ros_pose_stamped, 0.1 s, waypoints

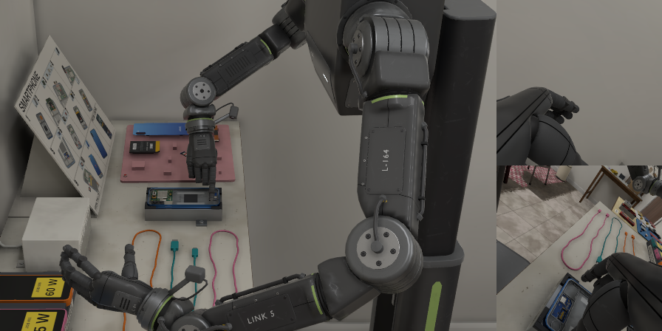R 289 -241 59, -9 1 -100, 7 100 0, 59, tips 13 -10 103, 13 87 105, 6 36 63, -9 34 56, -18 33 50. L 511 270 249, 30 -94 17, -91 -34 -23, 81, tips 13 10 103, 18 -89 104, 3 -89 105, -11 -90 102, -24 -88 86. Base. Camera 450 1328 971, -13 -87 -48, -99 14 3
right_pose: {position: {x: 0.2890, y: -0.2412, z: 0.0595}, orientation: {x: -0.036, y: -0.998, z: -0.004, w: 0.045}}
right_gripper: {position: 0.0591}
right_thumb: {thumb_x: 0.0125, thumb_y: -0.0103, thumb_z: 0.1033}
right_index: {index_x: 0.0126, index_y: 0.0866, index_z: 0.1046}
right_middle: {middle_x: 0.0056, middle_y: 0.0363, middle_z: 0.0627}
right_ring: {ring_x: -0.0088, ring_y: 0.0337, ring_z: 0.0559}
right_little: {little_x: -0.0181, little_y: 0.0328, little_z: 0.0498}
left_pose: {position: {x: 0.5106, y: 0.2701, z: 0.2492}, orientation: {x: 0.473, y: -0.435, z: 0.667, w: 0.376}}
left_gripper: {position: 0.0806}
left_thumb: {thumb_x: 0.0126, thumb_y: 0.0103, thumb_z: 0.1033}
left_index: {index_x: 0.0178, index_y: -0.0890, index_z: 0.1043}
left_middle: {middle_x: 0.0033, middle_y: -0.0895, middle_z: 0.1053}
left_ring: {ring_x: -0.0106, ring_y: -0.0901, ring_z: 0.1021}
left_little: {little_x: -0.0236, little_y: -0.0879, little_z: 0.0857}
base: {forward: 0.0000, left: 0.0000, turn_left: 0.000}

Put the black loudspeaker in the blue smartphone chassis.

right_pose: {position: {x: 0.2866, y: -0.2810, z: 0.0645}, orientation: {x: -0.188, y: -0.981, z: -0.010, w: 0.039}}
right_gripper: {position: 0.0487}
right_thumb: {thumb_x: 0.0125, thumb_y: -0.0038, thumb_z: 0.1047}
right_index: {index_x: 0.0127, index_y: 0.0776, index_z: 0.1008}
right_middle: {middle_x: 0.0057, middle_y: 0.0362, middle_z: 0.0626}
right_little: {little_x: -0.0187, little_y: 0.0329, little_z: 0.0499}
left_pose: {position: {x: 0.5106, y: 0.2699, z: 0.2492}, orientation: {x: 0.473, y: -0.436, z: 0.668, w: 0.376}}
base: {forward: 0.0003, left: 0.0006, turn_left: 0.001}
